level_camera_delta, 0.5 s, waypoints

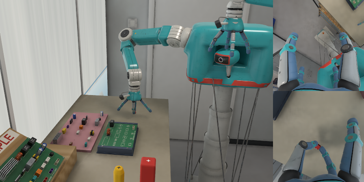R -4 626 1327, 0 100 0, 11 0 99, 10, tips 0 -11 123, 89 0 114, 0 12 123, -91 0 113. L 373 208 1023, 0 100 0, -98 0 19, 126, tips 0 73 123, 73 0 123, 0 -73 123, -73 0 123. Base. Camera 1512, 1 35 94, 100 -2 0

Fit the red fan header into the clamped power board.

R451466372500500500490t500503499i499500501m500496498r500500500 L500500500
